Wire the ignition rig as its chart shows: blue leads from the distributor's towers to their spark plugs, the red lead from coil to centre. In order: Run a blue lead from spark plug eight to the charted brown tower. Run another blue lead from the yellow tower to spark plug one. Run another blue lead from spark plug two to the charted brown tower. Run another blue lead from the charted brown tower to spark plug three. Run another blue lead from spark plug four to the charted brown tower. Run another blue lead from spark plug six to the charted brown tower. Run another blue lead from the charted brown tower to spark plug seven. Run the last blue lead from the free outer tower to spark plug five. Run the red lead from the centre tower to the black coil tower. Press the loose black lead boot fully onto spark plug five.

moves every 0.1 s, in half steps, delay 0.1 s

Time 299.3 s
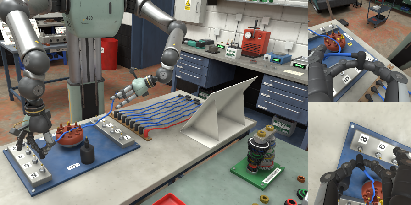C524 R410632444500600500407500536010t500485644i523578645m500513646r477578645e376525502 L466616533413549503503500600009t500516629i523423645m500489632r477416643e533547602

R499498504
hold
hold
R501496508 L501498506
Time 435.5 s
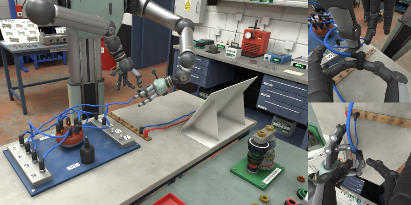C524 R484610554549587500428541555028t500476645i523603629m500522647r477599632e398524506 L490623555412548504504500600009t500516629i523422645m500489631r477422645e545546620

hold
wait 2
R503508502498502499500t500504500m500496500r500504497
R510518502t500506500m500495500
R512524504497502500500m500495500
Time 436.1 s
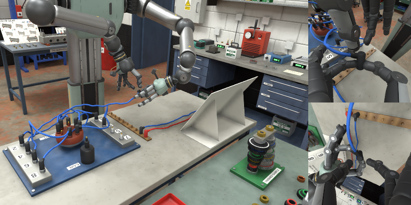C524 R485611554550587499428542556025t500478645i523603629m500521647r477600631e399525506 L490622555412548504504500600009t500516629i523422645m500489631r477422645e545546620

R510522500t500506500m500494500
R506514502t500506500m500494500
R502506501t500506500m500494500
Rt500501499m500499499
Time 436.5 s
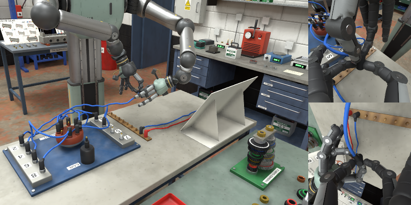C524 R487616554549587497428542556014t500483645i523603629m500515647r477602629e401528507 L490623555412548504504500600009t500516629i523422645m500489631r477422645e545546620

R497500500500502500500t500509496i500499501m500485494r500498502
Rt500518491i500496504m500472485r500495504
R499498502t500525487i500492506m500464478r500494505
R499498502i500493506m500465479r500494505
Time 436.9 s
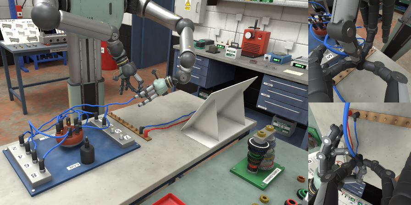C524 R487616554549587497429542556011t500485645i523602630m500513646r477601631e402528507 L490623555412548504504500600009t500516629i523422645m500489631r477422645e545546620

Ri500494505r500494505
Ri500493505r500494505 Lt500491495m500515490r500501500
Rr500493505 Lt500496498m500507496
L499498502t500501500m500500501r500499500
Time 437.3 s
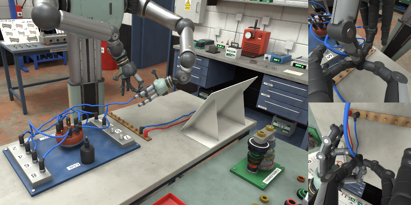C524 R488616554549587497429542556010t500485644i523592638m500513646r477593637e402528507 L490622555412548504504500600009t500516629i523422645m500489631r477422645e545546619

Ri500495503 Lm500499500r500499500
Ri500495503r500498501 L499498502t500501500m500499500
Ri500495503r500497501 Lt500501500m500499499
L499496502t500503500i500498499m500497499r500499499
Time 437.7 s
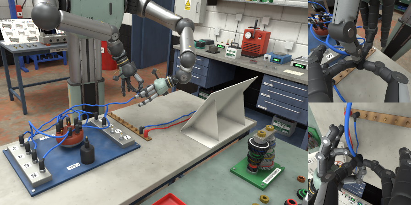C524 R488616554549587497429542556010t500486644i523587641m500513646r477588640e402528507 L490622555412548504504500600012t500517629i523422645m500488632r477421645e545546619

R490490486503508502500i500497501r500496502 L516486501t500507500i500493497m500492499r500493497
R481480467510520507500r500494503 L539476500498500499500t500510501i500487493m500490500r500486492
R479482446521540515500 L565474511491504484500t500507501i500486492m500492500r500486492
R479492425530560523500i500496502r500495502 L583478524484510467500t500503500i500487491r500489493
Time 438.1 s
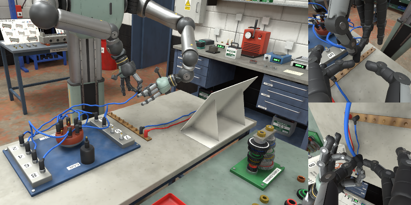C524 R485614550545589497434536566010t500486644i523582643m500513646r477583643e398525506 L497619556413550503504501600026t500524629i523414641m500480631r477412640e547540620

R484498415529570528500i500496502r500496502e500484500 L580492536479516449500i500489493r500490493e531432539
R485500416525572530500 L564508545476522437500i500492494e531434551
R484502408519564535500 L556514546475528431500i500494495r500496496e523448550
R478508395513552541500e549480514 L551516545479530429500i500497497r500496496e516454536
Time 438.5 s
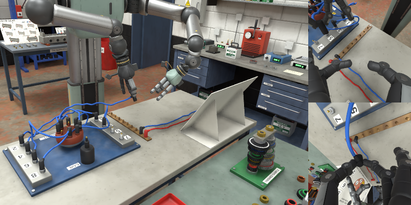C524 R481614531524597498474508596009t500486644i523579645m500513646r477578645e400523506 L514620564440580503521513597030t500525629i523400632m500477631r477401633e554527632

R476516384506530536500e553470518 L552518544483532430500i500498498r500496497e511462522
R478522382502510526500e543484515 L553518542488532433500
R481542411e528512509 L549518539493526447500
R487562452498500503500 L537512531497518462500i500498498
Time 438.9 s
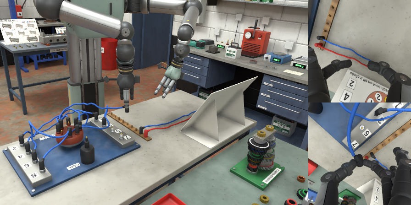C524 R477618506501600501492499600009t500486644i523578645m500513646r477578645e408520509 L528625573487599500550506587030t500525629i523402634m500477631r477397629e555520637

R491568481 L521508519500510478500i500495495
R495558497 L506504509
R499532502
R498512503
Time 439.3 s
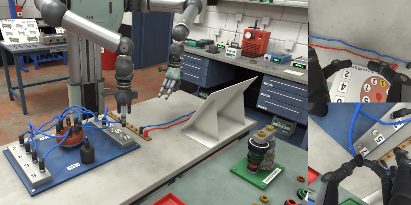C524 R475631502500600501492499600009t500486644i523578645m500513646r477578645e410526510 L533626576500600500556500583030t500525629i523403634m500477631r477397629e555519637

R496502502
hold
hold
hold
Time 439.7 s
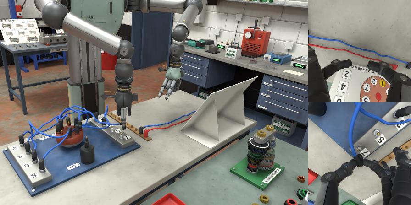C524 R475633502500600500492500600009t500486644i523578645m500513646r477578645e410527510 L533626576500600501555500583030t500525629i523402633m500477631r477397629e555519637

hold
L494498501
L494498501498500499500
hold
hold
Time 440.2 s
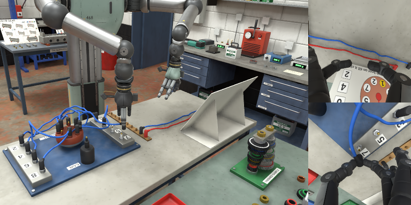C524 R475633502500600500492500600009t500486644i523578645m500513646r477578645e410527510 L532626576500600500555500583030t500525629i523402633m500477631r477397629e555519637

hold
hold
hold
R488512499504500501500
R482526497507500500500
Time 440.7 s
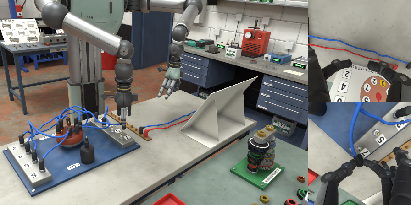C524 R475633502500600500492500600009t500486644i523578645m500513646r477578645e409528510 L532626576500600500555500583030t500525629i523402633m500477631r477397629e555519637

R485532497504500501500
R491530499
R496528502 L497498500
R498528503
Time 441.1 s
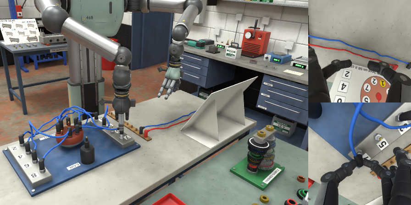C524 R473640501499600504492496600009t500486644i523578645m500513646r477578645e410532511 L532626576500600500555500583030t500525629i523402633m500477631r477397629e555519637

R497530500
R496530502
R494528501t500521490i500499500m500464479
Rt500522489m500465479
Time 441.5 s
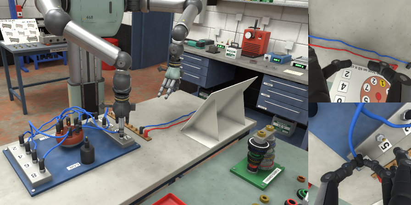C524 R473643501500600503492497600009t500487643i523578645m500514646r477578645e411534512 L532626577500600500555500583030t500525629i523402633m500477631r477397629e555519637

hold
R496518502
R496504502
R496492502
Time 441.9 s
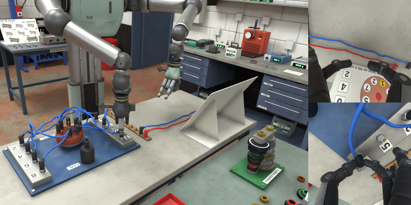C524 R473643501500600503492497600009t500487643i523577645m500514645r477578645e411534512 L532626576500600500555500583030t500525629i523402633m500477631r477397629e555519637

R498492503
R498492503
hold
hold
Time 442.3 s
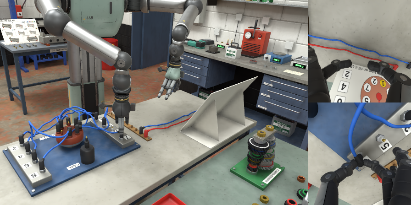C524 R473643501499600504492496600010t500486644i523577645m500514646r477578645e410534511 L532626576500600500555500583030t500525629i523402633m500477631r477397629e555519637

R499496502t500517492m500472486 L519506518500502500500
R499498502t500506498m500490497 L545514534500504500500
Rt500499500m500501500 L573524553500508500500
R499496502 L592530567500510500500
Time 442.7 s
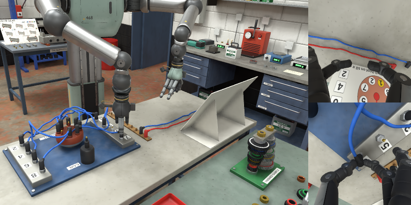C524 R473643501500600503492497600011t500486644i523577645m500515646r477578645e410534512 L539628581500600500557500582030t500525629i523402633m500477631r477397629e557520645

R497476500t500499499 L601532573500512500500e504502564
R498450503m500500499 L604532575498516499500
R498422506500498500500t500497500i500502499m500502500r500502499 L602530571498516499500
R502406514500496500500t500493501i500512494m500506500r500513493 L601534573501514498500
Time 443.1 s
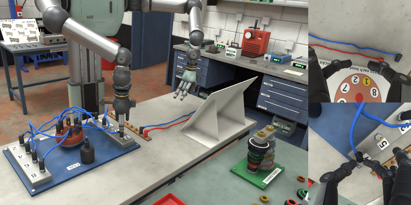C524 R473637501500600503492497600013t500485644i523577645m500515646r477578645e409530511 L559635594499600500564500576030t500525629i523402633m500477631r477397629e557521657

R526420540500494500500t500493501i500517491r500517490 L596536569500514497500
R550452572500492500500t500494501i500514492m500505501r500517489 L591544566500512497500
R563488588497492500500i500513491r500513491 L579556555500508497500
R564516586497492500500i500510492r500509493 L561566542
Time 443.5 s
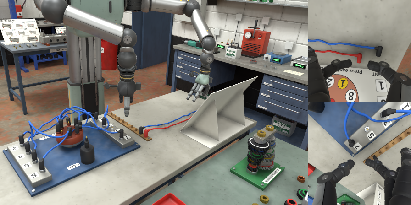C524 R481621513500600502487498599025t500478644i523593637m500521646r477594636e415522513 L583645611500600500572500569030t500525629i523402633m500477631r477397629e557526663

R553548571498494499500t500498500m500501500r500506495e567528544 L540560530
R535572551498494499500i500504496 L525544520
R517584531i500502498r500503497 L510520510
R506582519500496497500 L499502502
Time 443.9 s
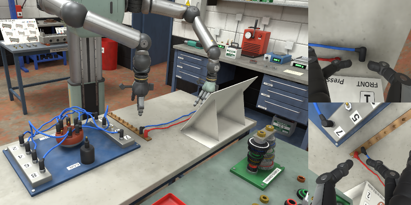C524 R492631526499600501482499598028t500476645i523601630m500522647r477600632e425528520 L592657617500600500573500568030t500525629i523402633m500477631r477397629e556532660

R504568512r500504496
R501552508r500503497 L497496500500500500500
R501524506
R498508503
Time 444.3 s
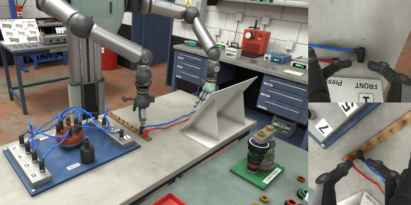C524 R494647529500600501481499598029t500476645i523602629m500522647r477600632e430538526 L592658617500600500573500568030t500525629i523402633m500477631r477397629e556532659

Rr500503498
hold
Rr500503497
hold
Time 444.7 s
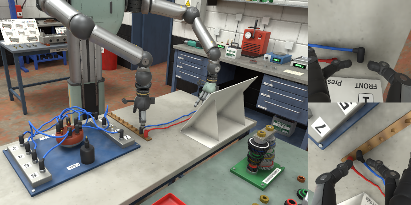C524 R494648529500600501481499598029t500476645i523602629m500522647r477601630e430538526 L592658617500600500573500568030t500525629i523402633m500477631r477397629e556532659

R496496499
L497496500
hold
hold
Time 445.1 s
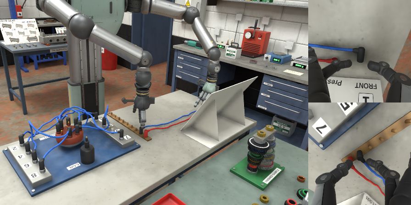C524 R494647529500600501481499598029t500476645i523602629m500522647r477603629e429538525 L592658617500600500573500568030t500525629i523402633m500477631r477397629e556532659

hold
R496512502499502502500t500503500m500496500 L497508500t500496500m500504500
R496524502t500504500m500495500 L499520502t500495500m500506500
R497528500m500495500 L498526503t500495500
R498524499t500504500m500495500 L497522500m500506500
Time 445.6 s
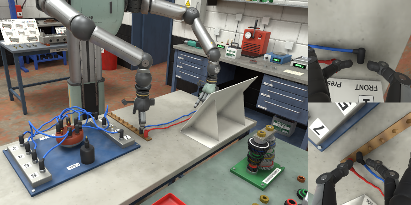C524 R494651529499600500481500598023t500478645i523602629m500519647r477603629e431541527 L592661617500600500573500568024t500522629i523402633m500481631r477397629e556535657

R496516502t500504500m500495500 L496514499t500497500m500506500
R494506501498500499500t500504500m500495500 L497506500t500497500m500506500
Rt500504501m500495500 Lt500497500m500506500
Rt500504501m500499500 Lt500496499m500506499
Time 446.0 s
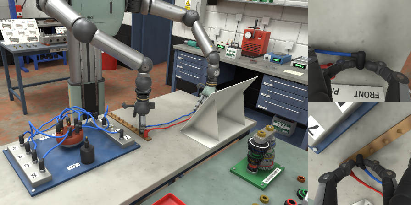C524 R494654529500600500482500598015t500482645i523602629m500515647r477603629e431543528 L592664617500600500573500568014t500519629i523402633m500487631r477397629e556537656

Rt500503499m500492497r500499501 Lt500496499m500501499
Rt500512494i500496504m500478489r500495504 Lt500500499m500502499
Rt500520489i500494505m500466480r500494505 Lt500496498i500497497m500508496r500502502
Rt500523488m500464478r500494505 Lt500493496i500501500m500514492r500505505
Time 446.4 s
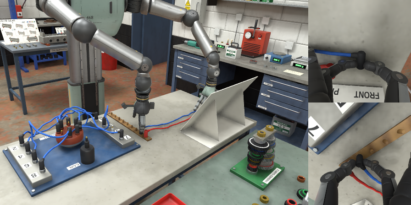C524 R494654529500600500482500598011t500484645i523601631m500513646r477600631e431543528 L592664617500600500573500568011t500517629i523402633m500488631r477397629e556537656

Ri500494505r500494505 Li500502502r500506505
R496482499i500494505r500494505 L496478502t500492496i500503503m500514492r500507506
R496462499i500493505r500493505 L494450501t500491495i500504503m500515491r500506505
R488440496500496500500r500493504 L475424487i500504503r500506505
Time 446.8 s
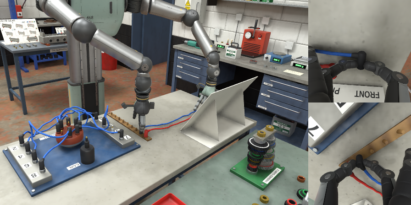C524 R494652529500600500481500598010t500485644i523594637m500513646r477593637e430540527 L592661617500600500573500568010t500517629i523405636m500490631r477403634e556534659

R477422491500488500500r500493504 L447404468t500490494i500503502m500516490r500505504
R464410485500476500500i500495503r500493504 L427394454500498503500t500489494i500504503m500517489r500504503
R455412481500464500500i500494503r500493504e464430460 L421398452503496507500e503458502
R444420475502452501500 L417408447507492515500i500503502m500518489r500503502
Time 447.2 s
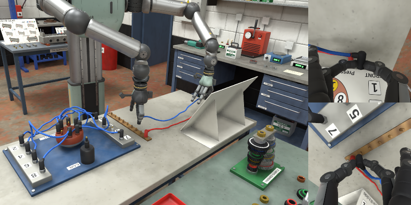C524 R490637527500600499472501596010t500485644i523589640m500512646r477586641e425531520 L583644611499600500573501569010t500517629i523409638m500490631r477408638e557526666

R436432470502444501500i500496502r500495502 L411420443510486521500
R425450465500438500500i500495502 L400438433513482526500
R415470460500434500500i500495502r500497501 L394458431515480530500
R412482458502432501500 L388476427515478535500i500501501m500518488r500501501e498504406
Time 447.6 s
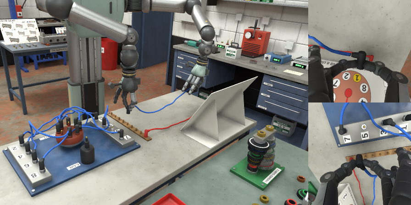C524 R476623520500600499436501577010t500485644i523582643m500512646r477579644e411517511 L564626599486599505565505575009t500517629i523412641m500490632r477411640e557520659

R411488460502430501500 L386490425515476535500
R414492462500430500500 L388496427516476536500e484512401
R414494462500432500500 L388496429515476538500i500499499e481518409
R413492461502432501500 L389496428515474538500e477534418
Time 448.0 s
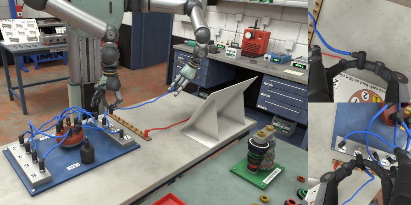C524 R455620510500600499404501527010t500485644i523579644m500512646r477578645e390508504 L536623581457589513547510588009t500517629i523413641m500490632r477413641e555523635

R411492460502432501500 L388498429515474538500e474546426
R408492458500432500500e412494493 L387498428515474538500i500502501r500498499e469550432
R408494458500436500500e401512495 L390498430515476535500i500504502
R403494454500440500500e400520501 L387498428513476534500
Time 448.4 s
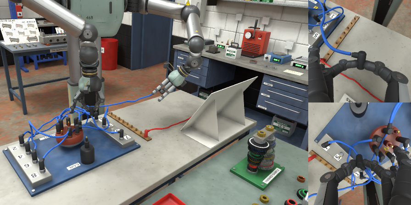C524 R436619501500600500403500477010t500485644i523579644m500512646r477578645e370507503 L511623565433573512526508596009t500517629i523413641m500490632r477412641e549533621

R404494455500448500500e405520507 L388498429512478532500i500504502
R411498460500458500500 L390498433509480528500i500504502
R425506465500470500500 L395498434508482523500
R448518476499482502500e464524506 L413498447507486517500i500504502
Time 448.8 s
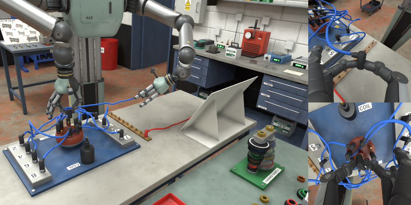C524 R416619491501600500417501444010t500485644i523579644m500512646r477578645e351509505 L486622549417555506510503600009t500517629i523418643m500490632r477411640e540545611

R477530491e486534500 L440498463504492512500
R494528501e502526497 L468500480
Re509508497 L489498495499498502500
L499498504
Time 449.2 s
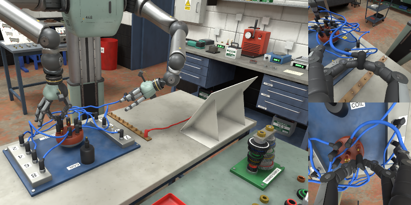C524 R411624489500600500420500440010t500485644i523579644m500512646r477578645e349514506 L475622541413549504505500600009t500517629i523420645m500490632r477411640e536549607

hold
hold
hold
L500500503
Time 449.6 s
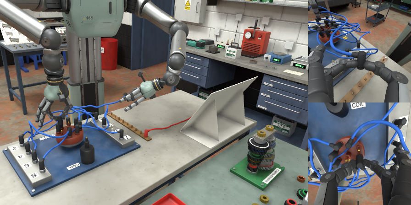C524 R411624489500600500420500440010t500485644i523579644m500513646r477578645e349514506 L475622541413549504504500600009t500517629i523421645m500490632r477411640e536549608

R502500504 L502500504
hold
L501498506
hold
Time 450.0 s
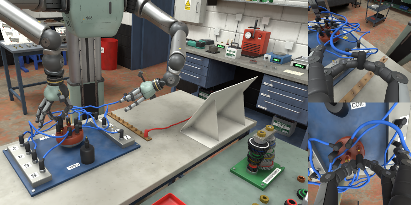C524 R411624489500600500420500440010t500485644i523579644m500512646r477578645e350514505 L475622541413549504504500600009t500517629i523421645m500490632r477411640e536549608

hold
hold
hold
hold
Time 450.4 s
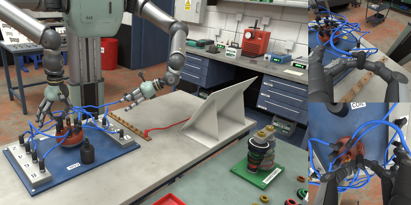C524 R411624489500600500420500440010t500485644i523579644m500513646r477578645e350514505 L475622542413549504504500600009t500517629i523421645m500490632r477411640e536549608

hold
hold
hold
hold
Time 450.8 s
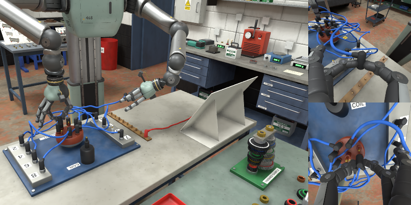C524 R411624489500600500420500440010t500485644i523579644m500513646r477578645e350514505 L475622542413549504504500600009t500517629i523421645m500490632r477411640e536549608

hold
R507514497502500504500
R511528491503500507500
R511534491
R507532497500498503500
